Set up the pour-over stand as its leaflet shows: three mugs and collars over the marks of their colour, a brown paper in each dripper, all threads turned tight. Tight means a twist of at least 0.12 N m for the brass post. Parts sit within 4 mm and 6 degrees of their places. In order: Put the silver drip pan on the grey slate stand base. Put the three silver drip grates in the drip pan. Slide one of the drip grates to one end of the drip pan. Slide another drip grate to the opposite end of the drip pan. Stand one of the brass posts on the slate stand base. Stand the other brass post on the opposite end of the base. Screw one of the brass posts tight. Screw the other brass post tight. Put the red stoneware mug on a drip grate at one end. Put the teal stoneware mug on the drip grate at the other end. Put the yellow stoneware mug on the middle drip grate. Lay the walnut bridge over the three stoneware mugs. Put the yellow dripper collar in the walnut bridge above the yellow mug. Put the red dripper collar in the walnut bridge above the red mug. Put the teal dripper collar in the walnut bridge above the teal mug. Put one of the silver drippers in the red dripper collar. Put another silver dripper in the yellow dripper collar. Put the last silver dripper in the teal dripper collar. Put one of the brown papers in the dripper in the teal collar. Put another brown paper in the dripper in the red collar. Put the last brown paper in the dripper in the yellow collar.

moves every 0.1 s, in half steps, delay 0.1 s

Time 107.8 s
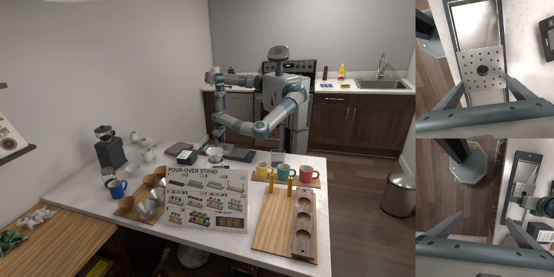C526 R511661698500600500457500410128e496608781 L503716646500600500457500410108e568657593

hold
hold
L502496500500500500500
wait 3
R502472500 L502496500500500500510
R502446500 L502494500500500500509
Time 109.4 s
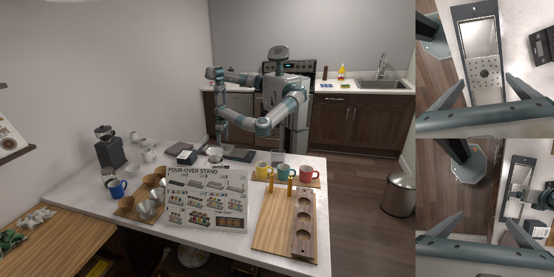C526 R511650698500600500457500410128e498599780 L509704643500600500457500410123e571648586

hold
hold
hold
L504498500
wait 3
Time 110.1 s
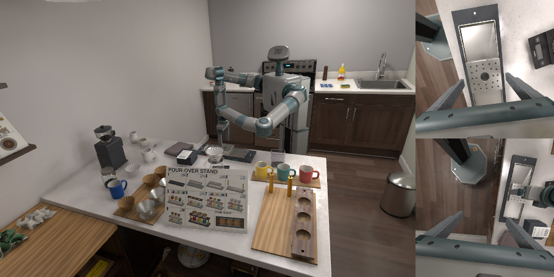C526 R511650698500600500457500410128e498599780 L510704643500600500457500410123e572648585

L502516500
L502532500
L504538500
L502532500
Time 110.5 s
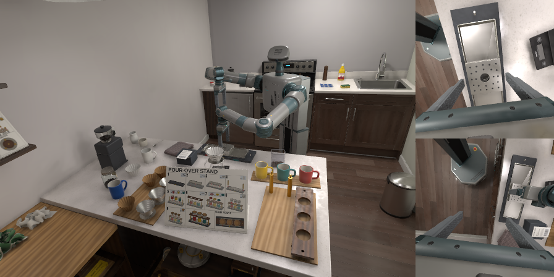C526 R511650698500600500457500410128e498599780 L510708643500600500457500410123e572650585

L502522500
L502516500
hold
hold
